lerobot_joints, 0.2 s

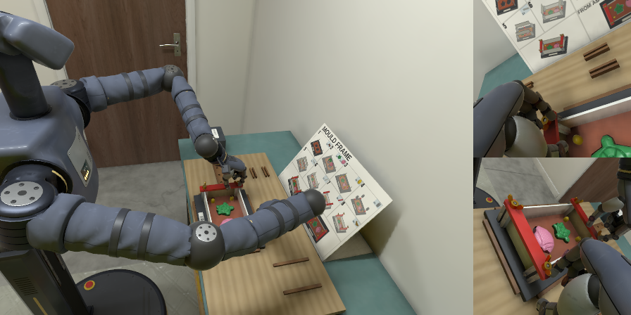R joints 79 19 -85 41 118 -91 -103, 607 -137 110, 1 1 -100, -55 84 0, 19, tips 15 23 124, 14 72 126, 6 44 74, -10 40 66, -21 39 59. L joints 91 26 -109 104 49 -77 103, 560 82 107, 0 0 -100, -97 -25 0, 18, tips 15 -23 124, 15 -70 125, 6 -43 74, -10 -40 66, -22 -39 60. Torso joints 717. Base. Camera 328 -667 847, 23 75 -62, 97 -24 7
{"right_j1.pos": 79.1, "right_j2.pos": 19.2, "right_j3.pos": -84.5, "right_j4.pos": 41.3, "right_j5.pos": 118.2, "right_j6.pos": -91.1, "right_j7.pos": -103.2, "right_grip.pos": 20, "right_thumb_x.pos": 14.8, "right_thumb_y.pos": 23.4, "right_thumb_z.pos": 124.2, "right_index_x.pos": 14.0, "right_index_y.pos": 72.1, "right_index_z.pos": 125.6, "right_middle_x.pos": 6.4, "right_middle_y.pos": 43.6, "right_middle_z.pos": 74.4, "right_ring_x.pos": -10.2, "right_ring_y.pos": 40.5, "right_ring_z.pos": 65.9, "right_little_x.pos": -21.4, "right_little_y.pos": 38.6, "right_little_z.pos": 59.3, "left_j1.pos": 91.4, "left_j2.pos": 26.1, "left_j3.pos": -109.5, "left_j4.pos": 103.8, "left_j5.pos": 48.6, "left_j6.pos": -76.7, "left_j7.pos": 103.4, "left_grip.pos": 19, "left_thumb_x.pos": 15.3, "left_thumb_y.pos": -23.5, "left_thumb_z.pos": 124.5, "left_index_x.pos": 15.1, "left_index_y.pos": -70.5, "left_index_z.pos": 125.2, "left_middle_x.pos": 6.4, "left_middle_y.pos": -43.3, "left_middle_z.pos": 74.5, "left_ring_x.pos": -10.0, "left_ring_y.pos": -40.3, "left_ring_z.pos": 66.4, "left_little_x.pos": -21.6, "left_little_y.pos": -39.4, "left_little_z.pos": 59.7, "t1.pos": 717.1, "forward.pos": 0.0, "left.pos": 0.0, "turn_left.pos": 0.0}

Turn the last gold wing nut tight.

{"right_j1.pos": 79.1, "right_j2.pos": 19.5, "right_j3.pos": -84.7, "right_j4.pos": 41.3, "right_j5.pos": 117.8, "right_j6.pos": -92.6, "right_j7.pos": -104.8, "right_grip.pos": 16, "right_thumb_x.pos": 14.7, "right_thumb_y.pos": 23.5, "right_thumb_z.pos": 124.2, "right_index_x.pos": 14.9, "right_index_y.pos": 64.4, "right_index_z.pos": 124.7, "right_middle_x.pos": 6.3, "right_middle_y.pos": 43.7, "right_middle_z.pos": 74.2, "right_ring_x.pos": -10.3, "right_ring_y.pos": 40.6, "right_ring_z.pos": 65.4, "right_little_x.pos": -21.1, "right_little_y.pos": 38.6, "right_little_z.pos": 59.3, "left_j1.pos": 91.2, "left_j2.pos": 25.5, "left_j3.pos": -109.1, "left_j4.pos": 104.3, "left_j5.pos": 48.8, "left_j6.pos": -79.1, "left_j7.pos": 106.0, "left_grip.pos": 19, "left_thumb_x.pos": 14.7, "left_thumb_y.pos": -23.4, "left_thumb_z.pos": 124.4, "left_index_x.pos": 14.8, "left_index_y.pos": -70.6, "left_index_z.pos": 125.6, "left_middle_x.pos": 6.3, "left_middle_y.pos": -43.3, "left_middle_z.pos": 74.6, "left_ring_x.pos": -10.0, "left_ring_y.pos": -40.3, "left_ring_z.pos": 66.0, "left_little_x.pos": -21.1, "left_little_y.pos": -39.4, "left_little_z.pos": 59.1, "t1.pos": 717.1, "forward.pos": 0.1, "left.pos": 0.0, "turn_left.pos": 0.0}
